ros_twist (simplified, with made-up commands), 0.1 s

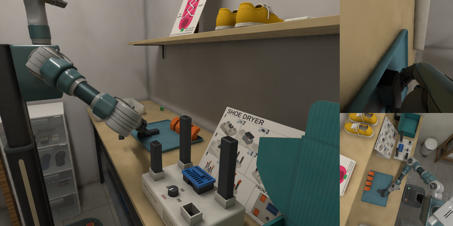R 507 23 29, 76 3 -65, -4 100 -1, 33, tips 16 24 124, 24 72 125, 6 72 125, -10 40 65, -21 40 59. Base. Camera 93 -1032 497, 45 84 -30, 88 -48 -1

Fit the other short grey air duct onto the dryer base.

twist: {linear: {x: -0.001, y: -0.001, z: 0.008}, angular: {x: 0.00, y: 0.00, z: 0.00}}
gripper: {position: 0.017}
thumb: {thumb_x: 0.005, thumb_y: 0.027, thumb_z: -0.019}
index: {index_x: -0.005, index_y: -0.031, index_z: -0.011}
middle: {middle_x: -0.002, middle_y: -0.025, middle_z: -0.013}
ring: {ring_x: -0.003, ring_y: 0.000, ring_z: -0.015}
little: {little_x: -0.002, little_y: 0.001, little_z: -0.019}
cmd_vel: {linear: {x: 0.000, y: 0.000}, angular: {z: 0.00}}
